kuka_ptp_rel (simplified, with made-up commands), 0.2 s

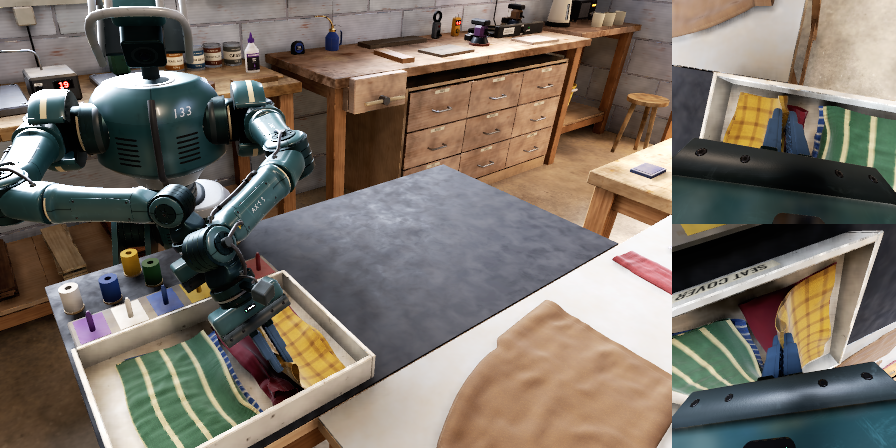R joints 88 5 -88 77 -97 66 -126, 519 120 74, 21 39 -90, -35 89 30, 2. L joints 95 9 -105 47 71 -84 -122, 677 180 78, 32 41 -85, 35 -89 -30, 8. Torso joints 288. Base. Camera 1244 108 651, -84 23 -50, 25 97 2

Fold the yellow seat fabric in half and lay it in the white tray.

R: PTP_REL {A1 -0.95, A2 1.40, A3 -1.03, A4 0.62, A5 -0.86, A6 -0.61, A7 -0.82}
R: GRIP(0.0)
L: PTP_REL {A1 -1.86, A2 -2.34, A3 0.29, A4 -3.16, A5 -0.50, A6 1.58, A7 0.24}
L: GRIP(4.5)
